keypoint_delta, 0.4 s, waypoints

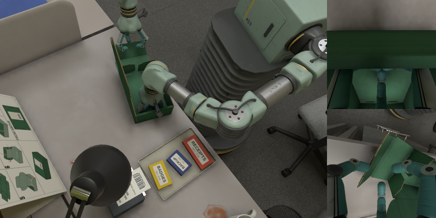R -28 848 699, 8 97 -24, 32 -25 -91, 46, tips 0 -33 134, 26 15 133, -26 15 133. L 56 914 461, -3 100 4, -65 2 -76, 1, tips 0 9 126, 7 -4 126, -7 -4 127. Base. Camera 1660, 12 89 44, 99 -13 0

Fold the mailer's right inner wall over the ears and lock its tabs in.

R490518524503499494500500502t500504501i500500500m500500500 L502515499497501495508500509t500503505i504497505m497498504 B500500500
